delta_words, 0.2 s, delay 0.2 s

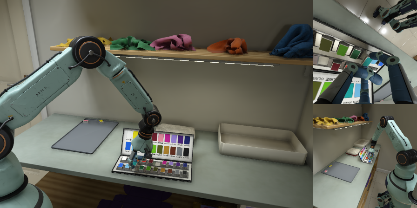R -75 618 862, -25 97 5, -95 -25 17, 34, tips 0 28 102, 20 10 147, -21 10 146. Base. Camera 1476, 1 36 93, 100 -2 0

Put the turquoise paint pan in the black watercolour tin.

R right 1 down 16 away 1 tipaway 0 close 15t500500500i489499496m509499497 B500500500
